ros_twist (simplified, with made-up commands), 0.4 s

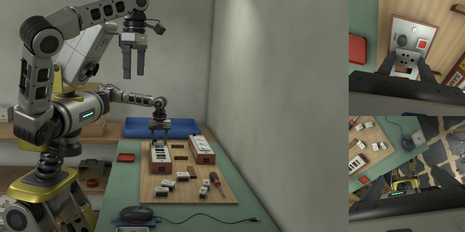R 321 -113 1291, 0 0 -100, 0 -100 0, 110. L 242 521 879, 0 1 -100, 95 32 1, 53. Base. Camera 660 -1087 1390, -20 96 -22, 97 22 5

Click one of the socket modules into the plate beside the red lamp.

right_twist: {linear: {x: 0.000, y: 0.000, z: 0.000}, angular: {x: 0.00, y: 0.00, z: 0.00}}
right_gripper: {position: 0.110}
left_twist: {linear: {x: 0.001, y: 0.000, z: 0.005}, angular: {x: 0.00, y: 0.00, z: 0.00}}
left_gripper: {position: 0.043}
cmd_vel: {linear: {x: 0.000, y: 0.000}, angular: {z: 0.000}}
